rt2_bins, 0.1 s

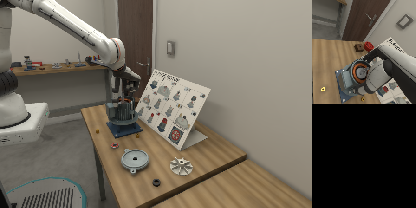R 573 -61 164, -4 6 -100, 59 81 2, 112, tips 22 2 177, 33 136 180, 8 135 178, -14 60 80, -31 60 73. Base. Camera 458 -889 512, 30 86 -41, 95 -32 3

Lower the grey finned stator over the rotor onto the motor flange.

0 128 128 131 128 128 128 73 128 128 128 128 128 128 128 128 128 128 128 128 128 128 128 128 128 128
